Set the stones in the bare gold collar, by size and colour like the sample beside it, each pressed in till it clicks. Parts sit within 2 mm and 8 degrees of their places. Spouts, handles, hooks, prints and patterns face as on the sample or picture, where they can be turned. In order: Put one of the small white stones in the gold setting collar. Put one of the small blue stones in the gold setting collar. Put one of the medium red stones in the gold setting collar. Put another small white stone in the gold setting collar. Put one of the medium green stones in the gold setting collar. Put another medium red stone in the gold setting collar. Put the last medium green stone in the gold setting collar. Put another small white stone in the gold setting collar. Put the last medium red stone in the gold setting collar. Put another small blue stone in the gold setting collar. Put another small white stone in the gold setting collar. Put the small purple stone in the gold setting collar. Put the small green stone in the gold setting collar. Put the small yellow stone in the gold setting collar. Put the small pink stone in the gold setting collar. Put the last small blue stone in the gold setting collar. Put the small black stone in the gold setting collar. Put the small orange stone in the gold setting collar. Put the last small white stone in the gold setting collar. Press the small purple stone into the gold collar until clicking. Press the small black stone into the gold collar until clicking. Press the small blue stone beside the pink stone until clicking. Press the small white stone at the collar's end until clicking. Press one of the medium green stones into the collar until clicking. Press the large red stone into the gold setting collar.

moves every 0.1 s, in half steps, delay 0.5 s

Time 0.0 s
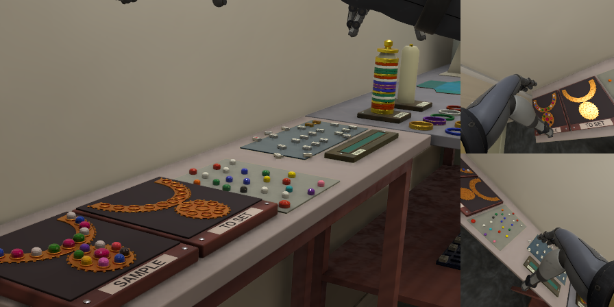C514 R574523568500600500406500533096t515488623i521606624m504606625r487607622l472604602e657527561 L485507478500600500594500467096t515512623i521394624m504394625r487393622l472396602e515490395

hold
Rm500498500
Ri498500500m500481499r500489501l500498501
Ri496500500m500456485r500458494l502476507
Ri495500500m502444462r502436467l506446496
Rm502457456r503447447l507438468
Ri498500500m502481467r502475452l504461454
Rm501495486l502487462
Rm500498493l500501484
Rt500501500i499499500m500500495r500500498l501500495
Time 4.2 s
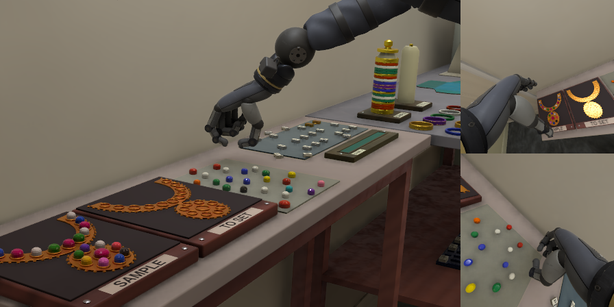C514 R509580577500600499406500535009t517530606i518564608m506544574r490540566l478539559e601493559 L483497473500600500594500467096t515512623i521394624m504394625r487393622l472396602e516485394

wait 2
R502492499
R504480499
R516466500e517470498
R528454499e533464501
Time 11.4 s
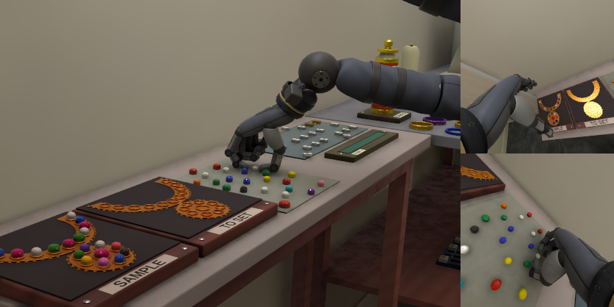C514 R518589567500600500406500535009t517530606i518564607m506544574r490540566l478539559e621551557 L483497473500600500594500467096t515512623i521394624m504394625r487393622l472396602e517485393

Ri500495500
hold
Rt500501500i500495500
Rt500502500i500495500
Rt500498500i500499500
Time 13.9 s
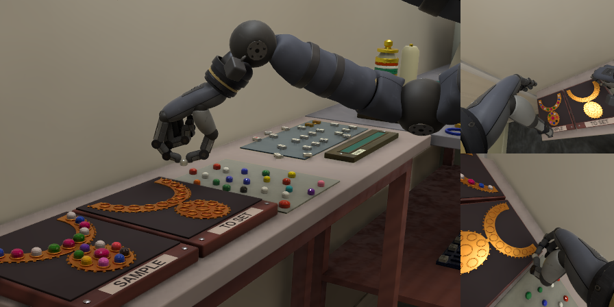C514 R485575527500600500400500510001t518534606i519556608m506545563r490542557l478541551e586551542 L483497473500600500594500467096t515512623i521394624m504394625r487393622l472396602e517485393

R448510437501488502500
R465514457500490503500
R482516476498494501500
R493510492
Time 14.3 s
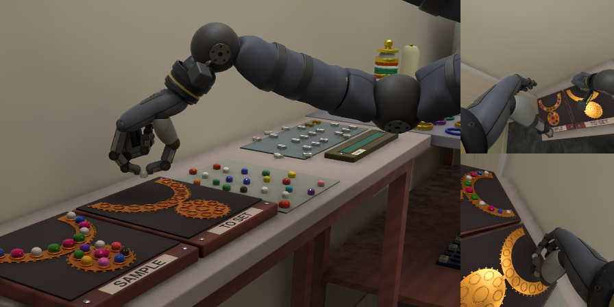C514 R470575509500600500400500500001t518534606i519556608m506545563r490542556l478542551e571548530 L483497473500600500594500467096t515512623i521394624m504394625r487393622l472396602e517485393

hold
hold
hold
R501510502
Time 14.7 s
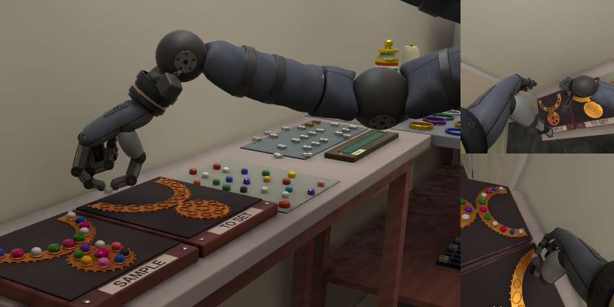C514 R461578497500600500400500491001t518534606i519556608m506545563r490542556l478542551e562544518 L483497473500600500594500467096t515512623i521394624m504394625r487393622l472396602e517485393

R500518503
R500518503500498500500
R498514501
R500512500
R502512499
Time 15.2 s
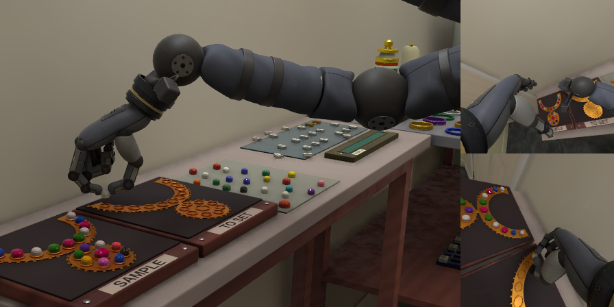C514 R460579496500600500400500491001t518534606i519556608m506545563r490542556l478542551e561544516 L483497473500600500594500467096t515512623i521394624m504394625r487393622l472396602e517485393

R502512499
hold
hold
R502508499t500503499i500497499
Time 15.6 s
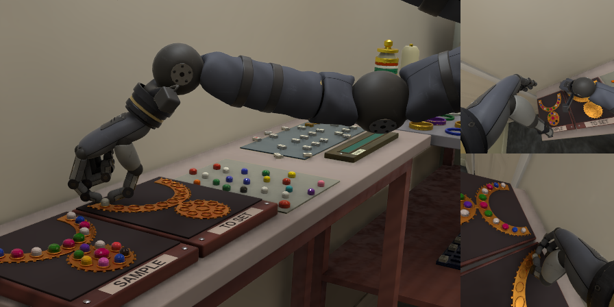C514 R460583497500600500401500490001t518534606i519556608m506545563r490542556l478542551e561545516 L483497473500600500594500467096t515512623i521394624m504394625r487393622l472396602e517485393

R502504499t500500501i500499500
R502502499t500498500i500501500
R502500499t500496501i500503500
Rt501495500i500505500
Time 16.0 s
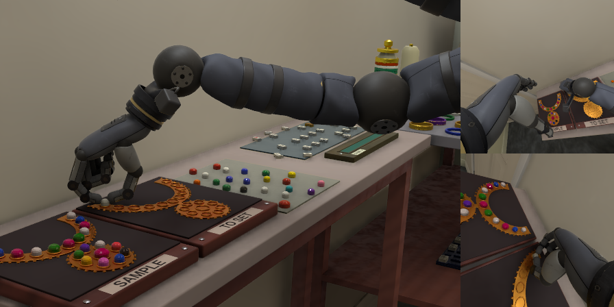C514 R460583497499600500401499490001t518534606i519556608m506545563r490542556l478542551e561545516 L483497473500600500594500467096t515512623i521394624m504394625r487393622l472396602e516485393

R500494500t500496500i499507500m500499503r500499502l500499502
R500484500t500499499m500500506r501497503l500499504
R503476503m500500506r500499506l500499503
R520472520t500501500m500500506r500499504l501498503
R540474537m500500505r500500503l501498503
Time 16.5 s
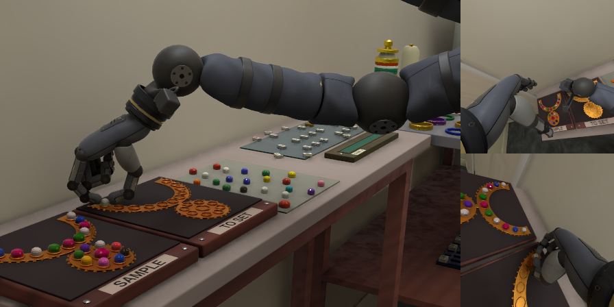C514 R460583497500600500401500490004t517532606i519557608m506545563r490542556l478542551e561545516 L483497473500600500594500467096t515512623i521394624m504394625r487393622l472396602e517485393

R559482555m500499505r500500502l501499503e548516567
R572490567500500500500r500500502l501499502
R579496572r500500502l500500502
R577498570r500500502
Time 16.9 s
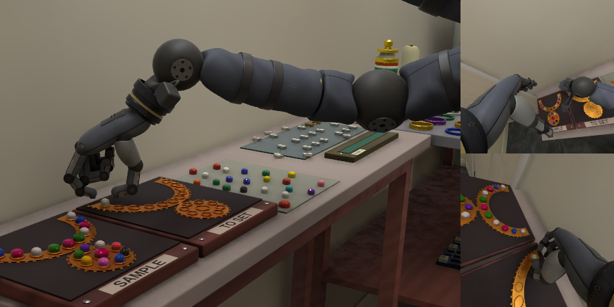C514 R460580497500600500401500490010t517529606i518564608m506544568r490540560l478540554e561545516 L483497473500600500594500467096t515512623i521394624m504394625r487393622l472396602e517485393

R576500572r500500502
R576502572l500501501
R577504570
R577506570
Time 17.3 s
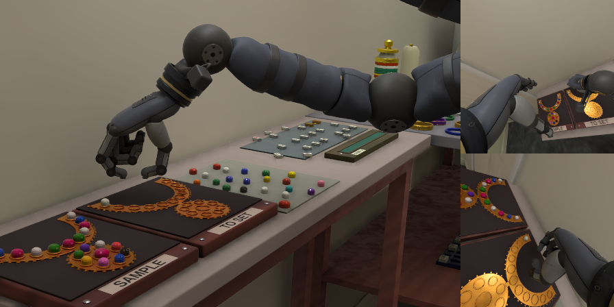C514 R472576508499600500400500490009t518530606i518564608m506543574r490540563l479539558e571548530 L483497473500600500594500467096t515512623i521394624m504394625r487393622l472396602e517485393

R576508572
R575514570
R565526560
R552536547
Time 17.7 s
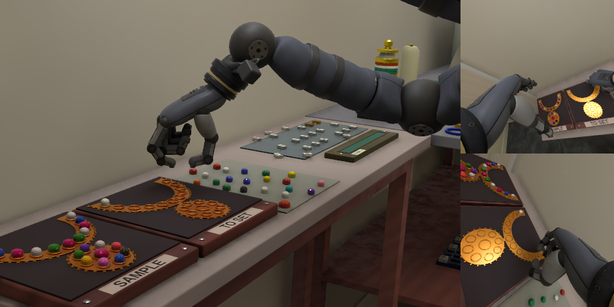C514 R487576522499600500400499490009t518530606i518564608m506543574r490540565l478539559e588552543 L483497473500600500594500467096t515512623i521394624m504394625r487393622l472396602e517485393

R531536529
R511530512
R501518502
hold
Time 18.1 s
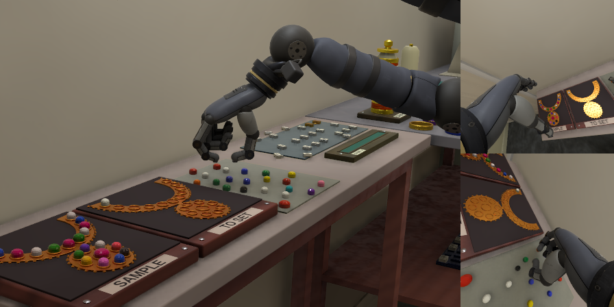C514 R506578540499600500400499490009t518530606i518564608m506543574r490540566l478539560e606552553 L483497473500600500594500467096t515512623i521394624m504394625r487393622l472396602e517485393

hold
hold
R500510500t500505500i500495500
R500518500
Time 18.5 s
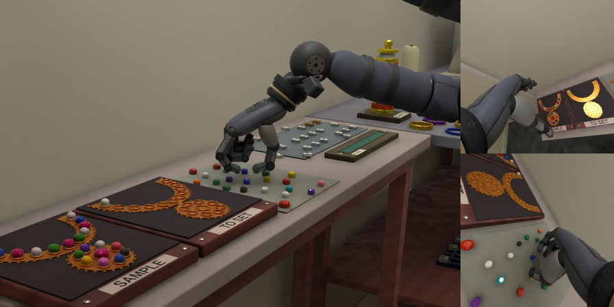C514 R514584547500600500401500490009t518530606i518564608m506543574r490540566l478539560e615552555 L483497473500600500594500467096t515512623i521394624m504394625r487393622l472396602e517485393

R499514498i500495500
Rt500502500i501495500
Ri501495500
Rt500501500i501495500
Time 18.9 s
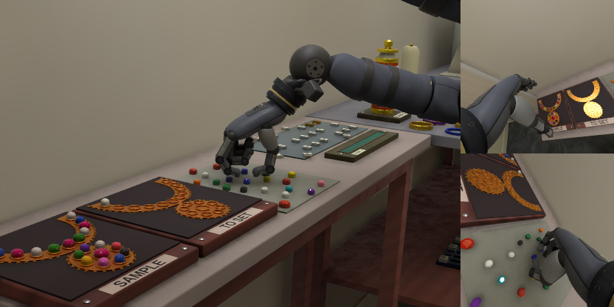C514 R514586547500600500400500490009t518530606i518564608m506543574r490540566l478539560e615553555 L483497473500600500594500467096t515512623i521394624m504394625r487393622l472396602e517485393

Rt500499499i500499499
Rt500502498i500498498m500500498r500501498l501500498
Rm500500497r500500497
Rt501505498i501496498m500500497l501500497
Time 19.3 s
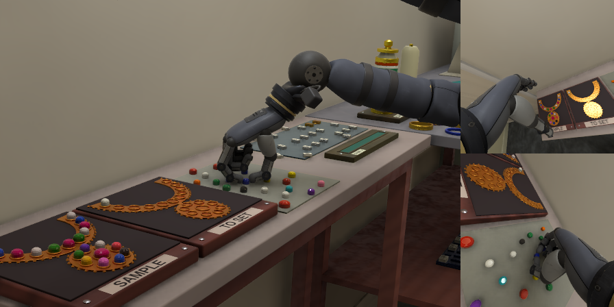C514 R513589547500600500401500490001t518535606i518559608m506543574r490540566l478539560e616553554 L483497473500600500594500467096t515512623i521394624m504394625r487393622l472396602e517485393

R500496500t500502499i500497499m500500497r500500497
R497480497500498500500i500498499m500500497r500500497l500500498
R491460489500496500500t500502499m500500497r500501498l500501498
R470452465500494500500m500501498
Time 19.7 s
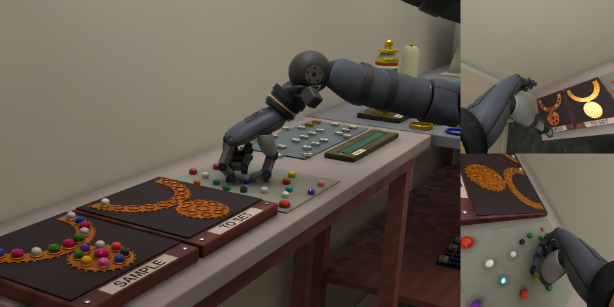C514 R513588547500600500400500490001t517534606i519557608m506543573r490540565l479539559e615553554 L483497473500600500594500467096t515512623i521394624m504394625r487393622l472396602e517485393

R446454441500494500500
R431466427500494500500
R429480421500494500500e419496468
R427488420500492500500
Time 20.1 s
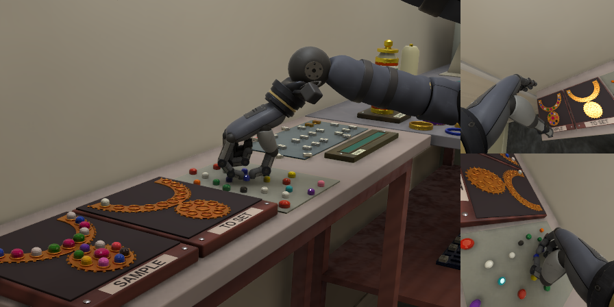C514 R513586547500600500401500489001t517534606i518557608m506543569r490540561l479539556e615553555 L483497473500600500594500467096t515512623i521394624m504394625r487393622l472396602e517485393

R427492420500492500500
R427496420501494502500
R427498420501494502500
R427500420500492500500
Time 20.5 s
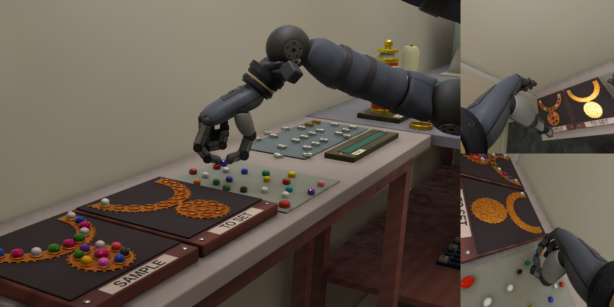C514 R501577533500600500401500484001t517534606i518557608m506544568r490541561l479540555e602552551 L483497473500600500594500467096t515512623i521394624m504394625r487393622l472396602e517485393

R427502423500492500500t501503499i501497499m500500499r500501499l500500499
R433506429500494503500i501496498r500501498
R443510438500494503500t501504498m500500498l500500498
R463516458500494503500t500505498i500495498m500500497r500501497l500501498
